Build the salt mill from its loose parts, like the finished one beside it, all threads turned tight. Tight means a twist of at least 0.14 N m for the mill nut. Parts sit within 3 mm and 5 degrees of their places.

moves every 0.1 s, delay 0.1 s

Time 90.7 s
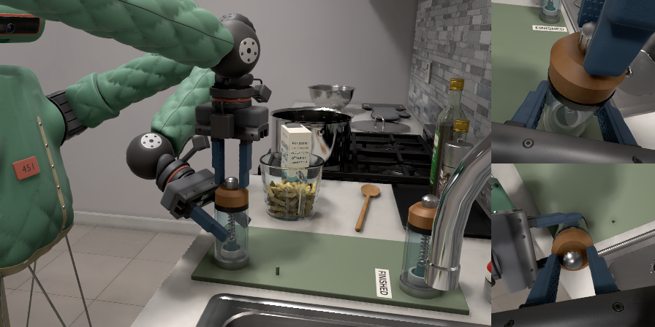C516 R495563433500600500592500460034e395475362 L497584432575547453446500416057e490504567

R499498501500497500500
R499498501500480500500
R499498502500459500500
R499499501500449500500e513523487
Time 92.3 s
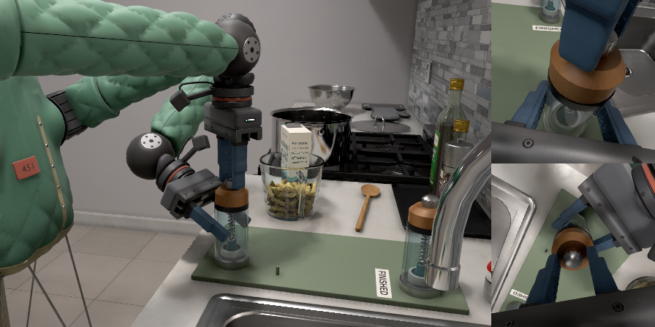C516 R495563433500600500449500586034e403502347 L497584432575547453446500416057e490504567

R499498502500448500500e508515496
R499499502500448501500
R499499501500448501500e508514497
R500499501501447500500
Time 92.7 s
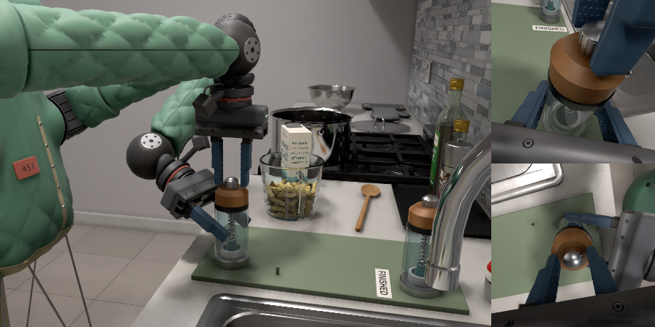C516 R495563433500600499401500513034e405507345 L497584432575547453446500416057e490504567

R499498501501447500500e507514497
R499499501500448500500
R499498502500448500500e508513499
R499499502500448500500
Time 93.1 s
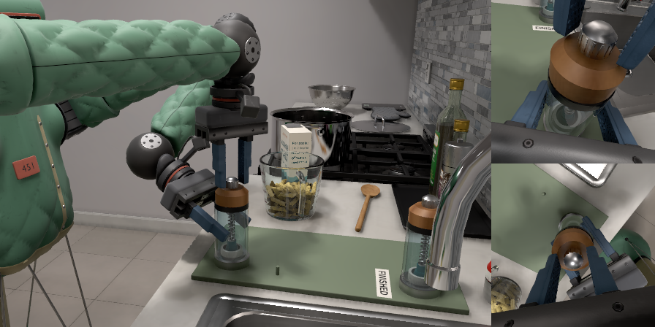C516 R495563433500600500422500438034e407513344 L497584432575547453446500416057e490504567

R499498501500447500500e507513499
R499499501500448500500
R499498502500450500500e506510499
R499499501500468500500
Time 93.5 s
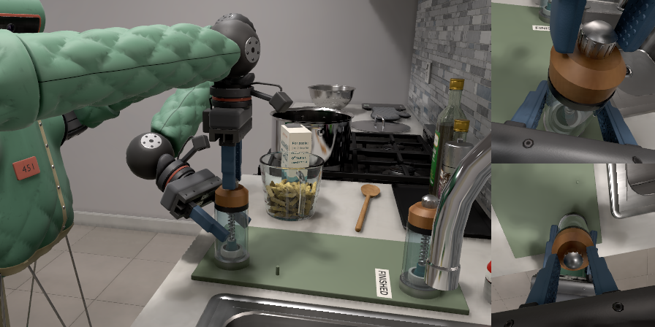C516 R495564433500600500490500401034e408518343 L497584432575547453446500416057e490504567

R499498501500488500500
hold
hold
R500498502500500500480
hold
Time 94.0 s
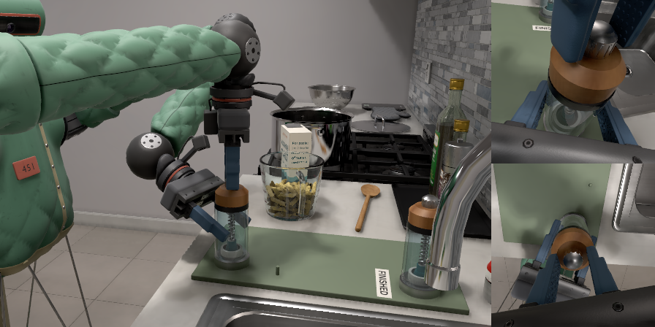C516 R495563433500600500510500400034e409519342 L497584432575547453446500416057e490504567

R499499501
hold
R499499501499510500500
R499499501499530500491
